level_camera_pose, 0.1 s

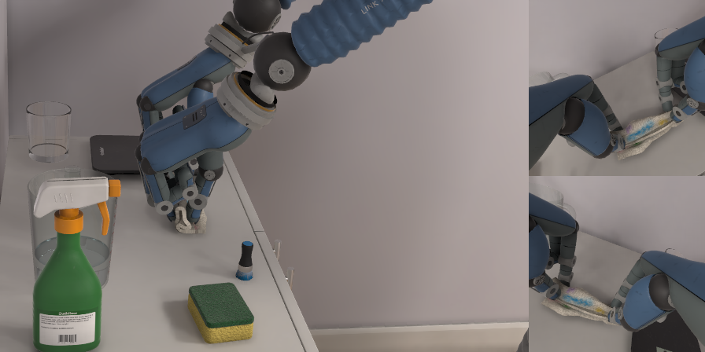R -89 615 1401, 10 98 -20, -99 7 -12, 0, tips 28 62 199, 31 91 200, 11 72 101, -18 69 90. L -72 616 1259, 4 98 22, 99 -7 13, 0, tips 24 -57 199, 30 -84 200, 11 -73 100, -19 -69 89. Camera 652, 4 40 92, 99 -10 0
R478654600510598480401507488000t500500500i500500500m500500500r500500500 L482654565504598522599493513000t500500500i500500500m500500500r500500500

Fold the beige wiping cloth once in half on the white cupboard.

Rt500514494i501486494m500500502r500498504 L482654565504598521599493513000t503492497i501505498m500502505r501501504
